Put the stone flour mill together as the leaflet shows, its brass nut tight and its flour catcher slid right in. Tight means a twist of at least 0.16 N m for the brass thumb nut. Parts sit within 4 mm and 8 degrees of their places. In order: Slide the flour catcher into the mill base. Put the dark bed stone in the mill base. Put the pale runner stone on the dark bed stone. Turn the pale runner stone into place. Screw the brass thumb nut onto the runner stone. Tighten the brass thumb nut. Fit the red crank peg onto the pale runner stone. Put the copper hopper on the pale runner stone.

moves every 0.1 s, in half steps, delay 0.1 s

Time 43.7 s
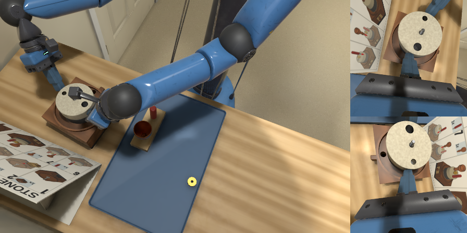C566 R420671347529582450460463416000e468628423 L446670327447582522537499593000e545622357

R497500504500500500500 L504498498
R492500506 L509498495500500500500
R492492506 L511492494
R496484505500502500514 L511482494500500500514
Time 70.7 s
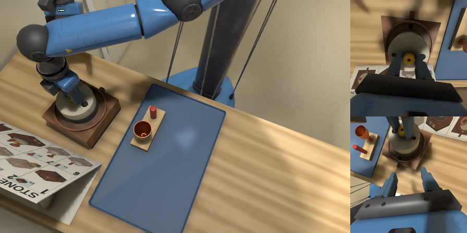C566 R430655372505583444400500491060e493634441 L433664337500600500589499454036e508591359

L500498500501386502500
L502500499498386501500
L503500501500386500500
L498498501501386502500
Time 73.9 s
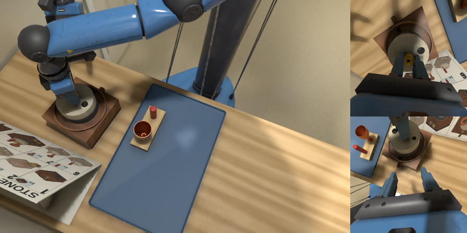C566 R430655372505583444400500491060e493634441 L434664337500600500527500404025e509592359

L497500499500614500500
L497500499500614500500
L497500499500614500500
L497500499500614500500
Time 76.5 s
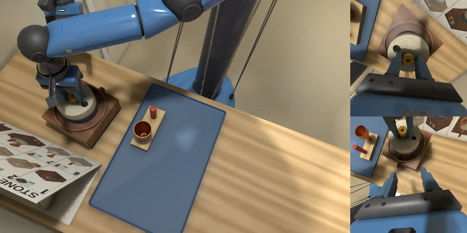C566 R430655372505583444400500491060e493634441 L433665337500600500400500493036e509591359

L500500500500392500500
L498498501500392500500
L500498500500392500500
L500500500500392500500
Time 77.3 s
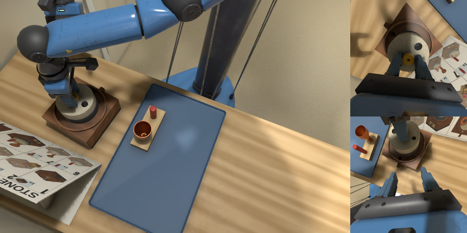C566 R430655372505583444400500491060e493634441 L433665337500600500516500401036e508591359

L502500499500392500500
L500498500500392500500
L501500502500392500500
L500500500500392500500
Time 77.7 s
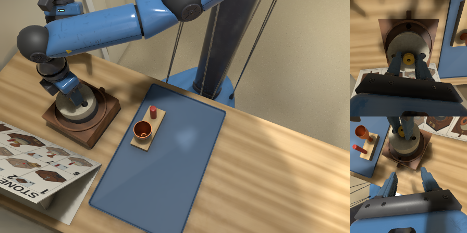C566 R430655372505583444400500491060e493634441 L433665337500600500589500454036e508591359

L500500500500400500480
L500498500498436501500
L501498502498472501500
hold
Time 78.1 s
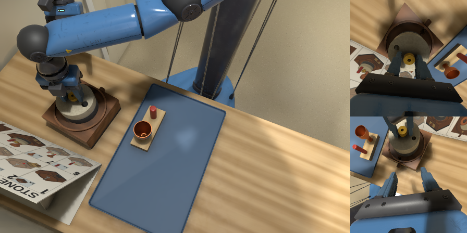C566 R430655372505583444400500491060e493634441 L433665337500600499600500502035e508591359

hold
hold
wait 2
L499500498500548500500
L499500498500598500500
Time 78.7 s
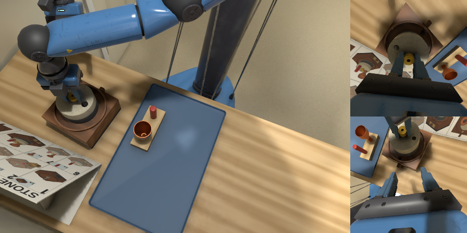C566 R430655372505583444400500491060e493634441 L433665337500600499600500504027e509592360

L499500498500612500500
L499500498502612499500
L500500500500614500500
L499500498500614500500
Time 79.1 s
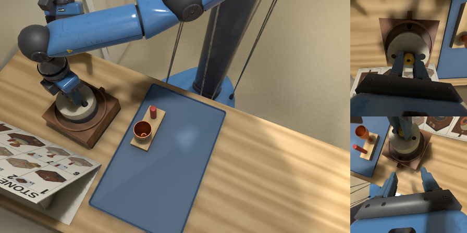C566 R430655372505583444400500491060e493634441 L433665337500600500573500431027e509591359

L500500500500614500500
L499500498500610500500
L499500498500592500500
L499500498500574500500
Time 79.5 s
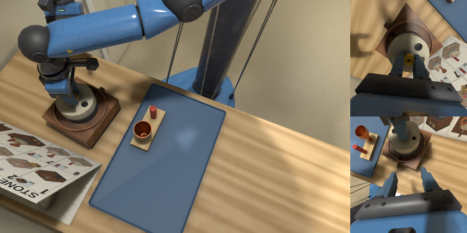C566 R430655372505583444400500491060e493634441 L433665337500600500495500400027e509591359

L499500498500568500500
L500500500500566500500
L502500499500564500500
L501500497500566500500
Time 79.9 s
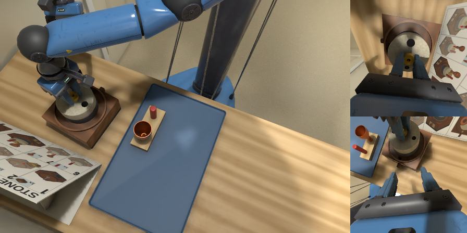C566 R430655372505583444400500491060e493634441 L433665337500600500439500421025e509591359

L501500497500566500500
L501500497500562500500
L499500498500540500500
L500500500500478500500
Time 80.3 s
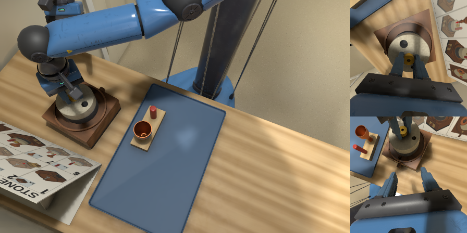C566 R430655372505583444400500491060e493634441 L433665337500600500412500452027e508591359

hold
hold
hold
hold
L498500501500530500500
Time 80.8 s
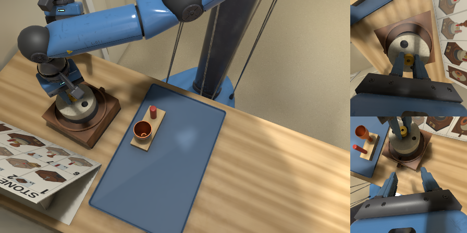C566 R430655372505583444400500491060e493634441 L434665337500600500417500444025e509591359

L498500501500560500500
L500500500500572500500
L500500500500572500500
L499500498500572500500
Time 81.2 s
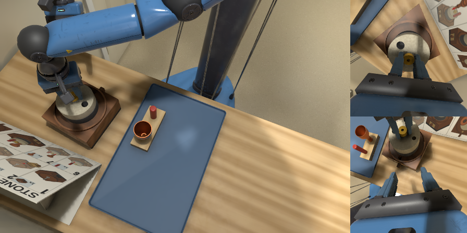C566 R430655372505583444400500491060e493634441 L433665337500600500403500476028e508591359

L499500498500566500500
L500500500501540502500
hold
hold
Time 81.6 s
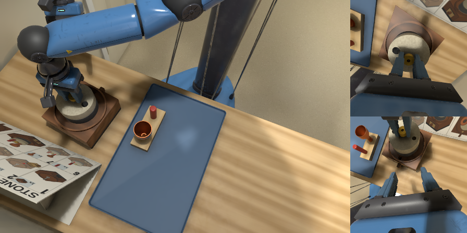C566 R430655372505583444400500491060e493634441 L433665337500600500402500519026e509591359

hold
L500500500500504500517
hold
hold
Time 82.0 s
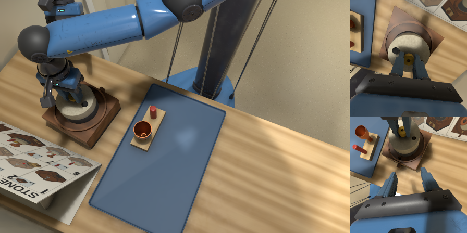C566 R430655372505583444400500491060e493634441 L433665337500600500402500520025e509591359

hold
hold
hold
hold
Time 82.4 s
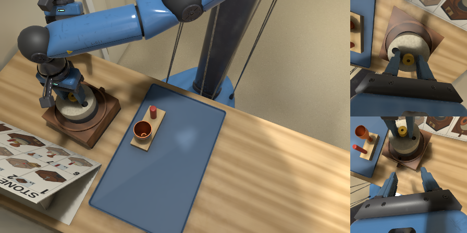C566 R430655372505583444400500491060e493634441 L433665337500600500402500521042e509591359

hold
R500492500500506500500 L500494500500494500500
R498478501502518499500 L501486502500486500500
R496460500503532501500 L507474501501470502500
R494444501501546502500 L513462500499452503500
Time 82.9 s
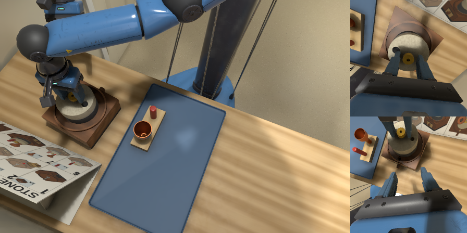C566 R429652372500583445400501500060e494634442 L433663337500600500401500513042e510594360

R494442501498548501500 L522458500500432504500
R496452500498538501500 L532460501502414508500
R497470499498524501500 L538472500504404512500
L542488498507400512500
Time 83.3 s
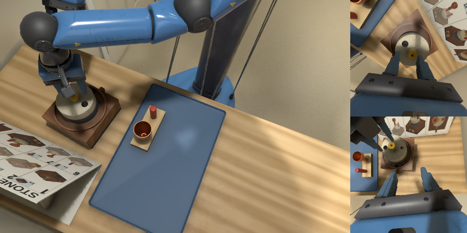C566 R428642372483583447404500529060e495634442 L438655337495600500406496466042e517602361

L544498497508398511500
L542500498511398512500
L542500498514398513500
L542500498516398514500
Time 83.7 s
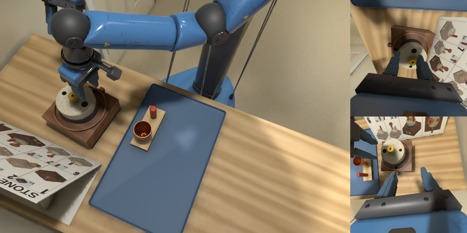C566 R428640372481583447406500533060e495634443 L448653337485599498467493406042e532616363

R501498502 L542500498518400513500
L542500498521400514500
L543500500524400515500
L543500500525402514500
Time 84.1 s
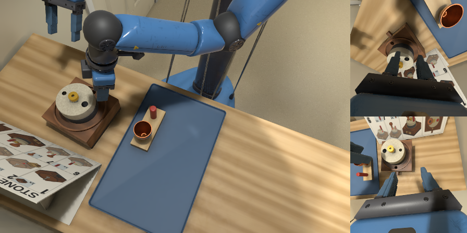C566 R428640372481583447406500533060e495634443 L457653337477597497534505406042e541622365

L540502499526402516500
L540506499529402516500
L543512500533404516500
L542520498536404517500
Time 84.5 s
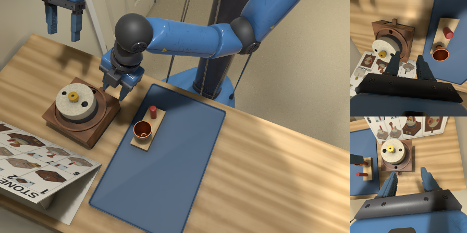C566 R428640372481583447406500533060e495634443 L466653337467594495586528458042e553628368

L542528498536404517500
L542534498538406516500
L541536501541408517500
L543536500543408518500
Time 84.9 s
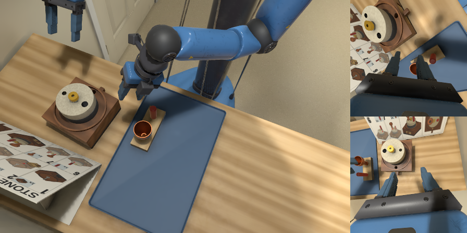C566 R428640372481583447406500533060e495634443 L475659336459591494585541534042e567632373

L543536500546410519500
L543536500547410520500
L540534499545416517500
L536530499541428514500
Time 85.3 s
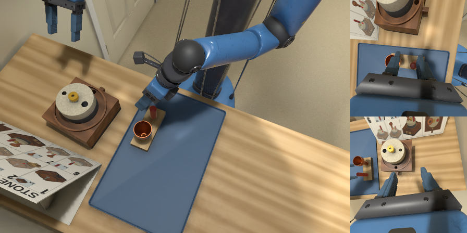C566 R428640372481583447406500533060e495634443 L486668336449586493525523594042e584634382

R500500500 L527524499534446514500
L518516500523462510500
L509508500514478504500
hold
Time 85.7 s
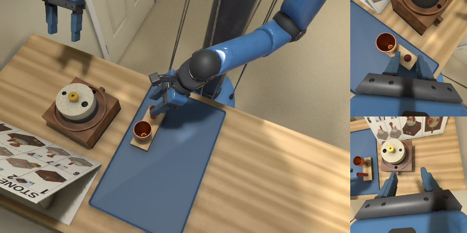C566 R428640372481583447406500533060e495634443 L491673336444583492487500599042e589633386

hold
L500500500
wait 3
R502500499 L502500499
hold
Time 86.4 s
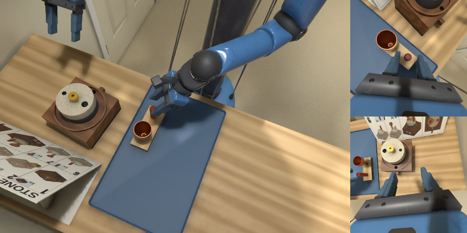C566 R428640372481583447406500533060e495634443 L491673336444583493486500599042e589633386

L503500501
hold
hold
L497508499
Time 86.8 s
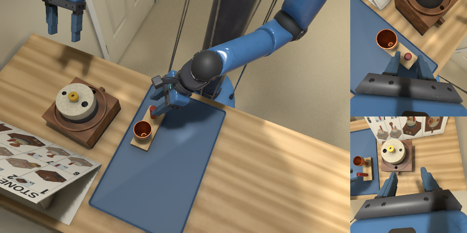C566 R428640372481583447406500533060e495634443 L492673336444583493486500599042e590633386

L493520499500500500492
L490534498
L487542498498500501489
L490536498
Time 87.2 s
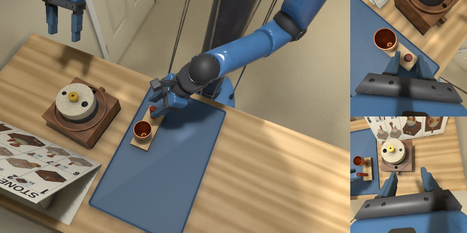C566 R428640372481583447406500533060e495634443 L490679336444583492486500599037e589634385

L493524499
L497512499500498500500
hold
hold
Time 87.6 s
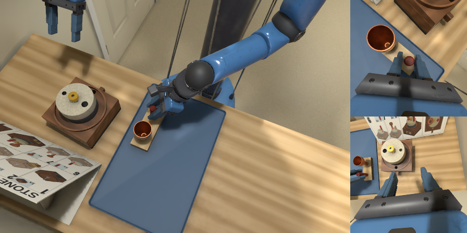C566 R428640372481583447406500533060e495634443 L489683335444583492486500599031e588634385

L500500500500500500469
hold
hold
hold
hold
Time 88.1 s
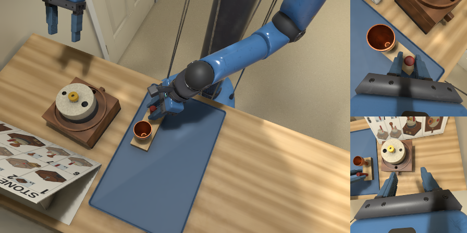C566 R428640372481583447406500533060e495634443 L489684335444583492485500599024e588634385

hold
L500500500
L500494500
L500484500
L500472500
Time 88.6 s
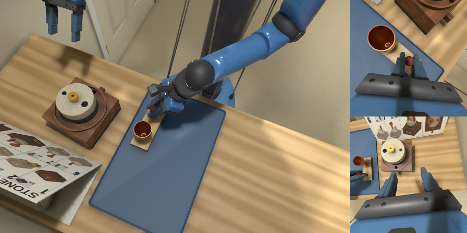C566 R428640372481583447406500533060e495634443 L489682335444583492485500599021e588634385

L500464500
L500468500
L500478500
L500490500
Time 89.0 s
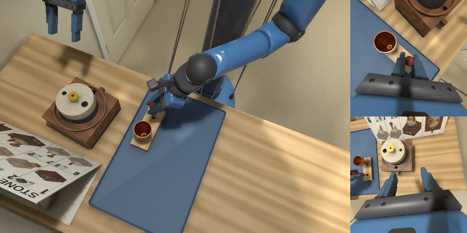C566 R428640372481583447406500533060e495634443 L489676335444583492485500599021e588634384

L500496500
hold
hold
L489490506500502500500
L473476510
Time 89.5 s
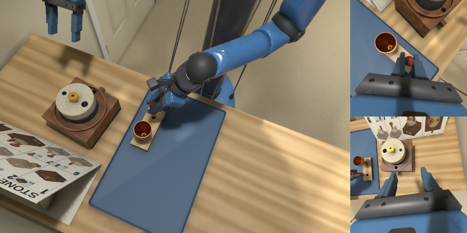C566 R428640372481583447406500533060e495634443 L489675336444583492485500599021e587634384

L453458518500502500500
L434442526500504500500
L417428530500506500500
L407422533500506500500
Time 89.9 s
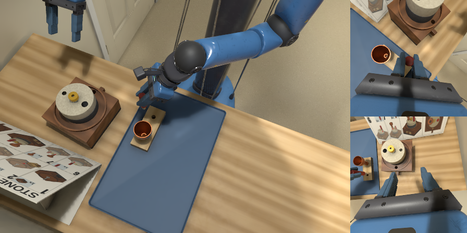C566 R428640372481583447406500533060e495634443 L479666339444583493487500599021e581634380

L400428533502508499500
L393440529502510499500
L384458525501512502500
L379476519501514502500
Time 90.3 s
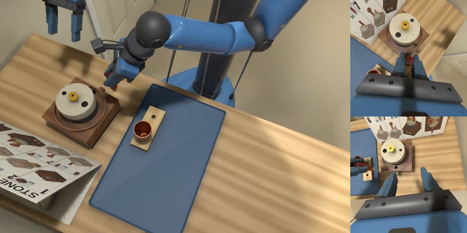C566 R428640372481583447406500533060e495634443 L457651346444583496493500600021e560631373

L385490504500514500500
L395498490500516500500
L419506479501516502500
L447510472499512503500
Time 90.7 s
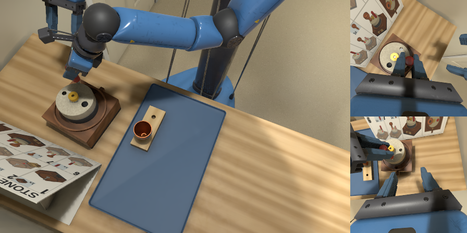C566 R428640372481583447406500533060e495634443 L431648347445583503505500600021e537620368

L473512474499508503500
R503498501 L492510481501504502500
L502506490500502500500
hold
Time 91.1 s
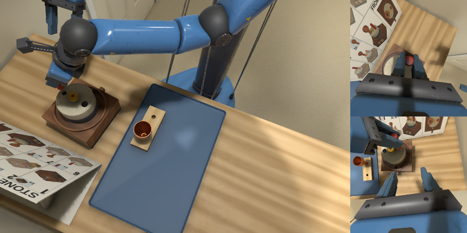C566 R428640372481583447406500533060e495634443 L423651342444583507512499599021e530615363

hold
hold
L499502498
L499504498
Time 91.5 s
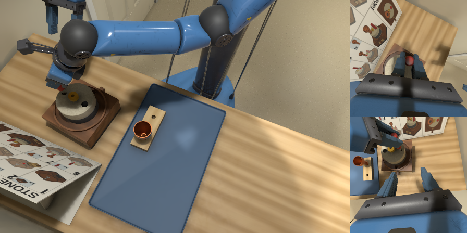C566 R428640372481583447406500533060e495634443 L423651342444583507512500599021e530615363

L500506500
L500508500
L503510501
L503510501
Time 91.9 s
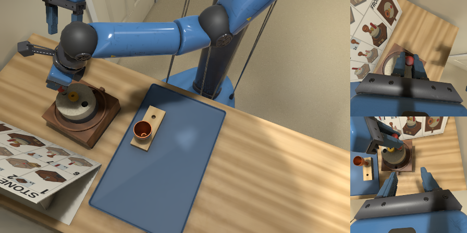C566 R428640372481583447406500533060e495634443 L423652342444583507512500599021e530615363

L500512500
L500514500
L500510500
L500508500
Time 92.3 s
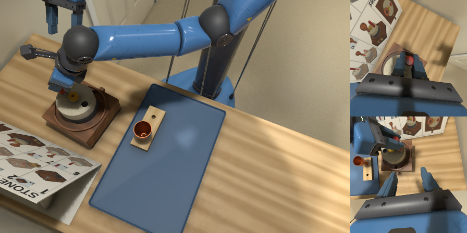C566 R428640372481583447406500533060e495634443 L423655342444583507512500599021e531615363

L500510500
L503510501
L503510501498500501519
L500508500
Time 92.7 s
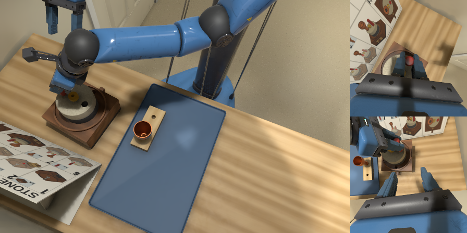C566 R428640372481583447406500533060e495634443 L423657342444583507512500599021e531616364

L500502500500500500500
L500500500
hold
hold
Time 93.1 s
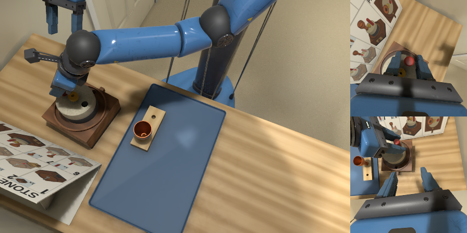C566 R428640372481583447406500533060e495634443 L423658342444583507512500599040e531616364

L503490501
L508480498
L519468492500498500500
R502500499 L532460488500496500500
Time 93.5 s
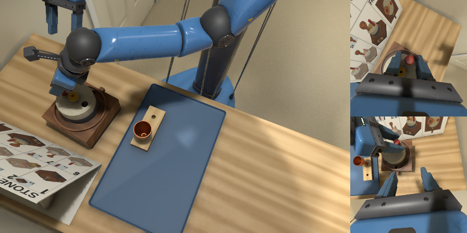C566 R428640372481583447406500533060e495634443 L424655342444583506512500599040e532616364

R511504490502496499500 L553454477500492500500
R523512479502492499503 L575454463500488500500
R538520464502486499500 L593458453500486500500
R553528450502480499505 L605462447502482499500
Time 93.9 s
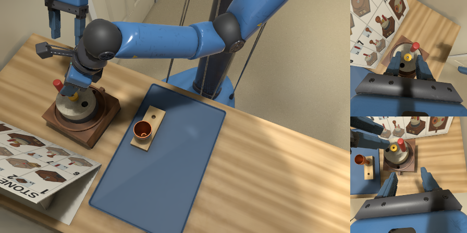C566 R433643368485584447404500527060e495634443 L440644334443582501503500600040e543623363

R568538435502474499500 L611464441501480497500
R578544425502470499500 L611466441499480498500
R582546420502468499500 L611466441500482500500
R584546419499466498505 L611464441500482500500
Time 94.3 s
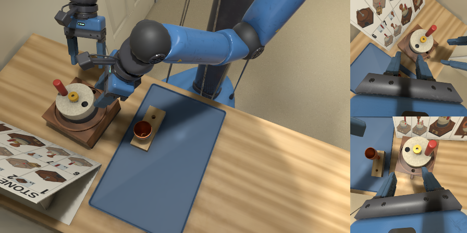C566 R447651354495584447400500509065e495634443 L462637323444582494490500599040e553627363

R583546418496466497500 L611464441500480500500
R583544418496466497503 L610466442499480503500
R582544420495466498500 L597470449499484503500
R581542421493468499500 L583474456500486500500
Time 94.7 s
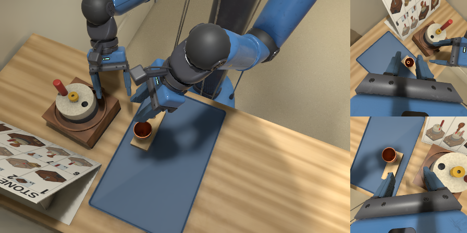C566 R466662336510584446401501483073e492634439 L486629310443581486476500597040e564630363

R572538430493472499500 L557482467500490500500
R558530442495478498503 L536488479500492500500
R539522459496484497500 L518494491
R524512474496488500500
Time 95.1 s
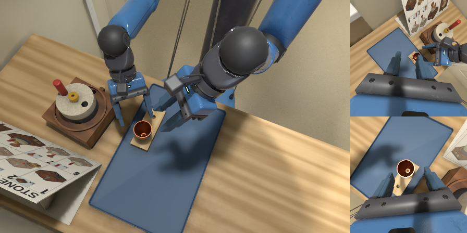C566 R481670321522582446407501463076e490633429 L498625304444581482469500595040e568631362

R512504489 L500500500
R504500498
hold
hold
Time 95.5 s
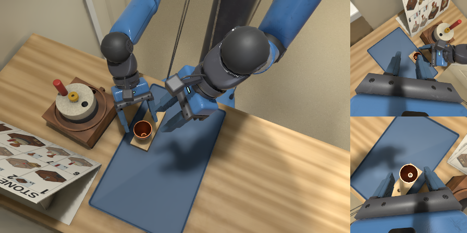C566 R483671319523581446408500461076e490633428 L498625304444581482469500595040e568631362

R501508497499500498497
R503520494499500498492
R504532491
R506540490500500500490
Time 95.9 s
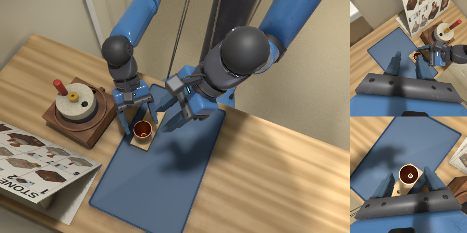C566 R483674318523581446408500461073e490633428 L498625304444581482469500595040e568631362

R504536491
R503524494
R503510496
R500502500
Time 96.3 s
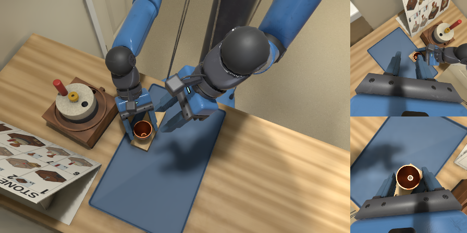C566 R484681317524581446408500461066e490632426 L498625304444581482469500595040e568631362

hold
R500500500500500500460
R500498500500500500460
R500498500500500500460
hold
R500500500500500500460
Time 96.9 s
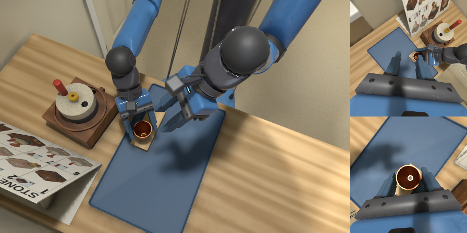C566 R484681316523581446408500461055e490632426 L498625304444581482469500595040e568631362

R500500500500500500490
R500500500500500500490
R500492500500500500490
R500484500
R500474500
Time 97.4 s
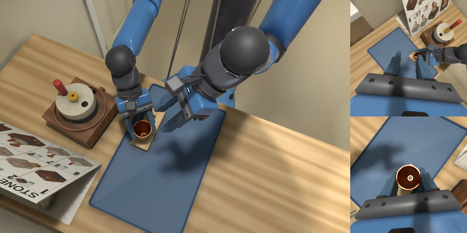C566 R484680316523581446408500461055e490632426 L498625304444581482469500595040e568631362

R500468500
R500470500
R500478500
R500488500
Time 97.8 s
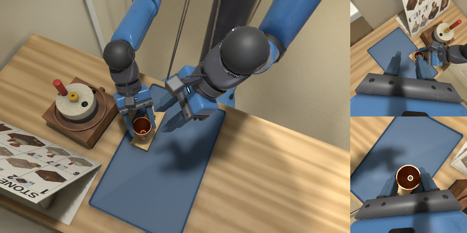C566 R484674316523581446408500461055e490632426 L498625304444581482469500595040e568631362

hold
hold
R490486503500502500500
R477470508500508500500
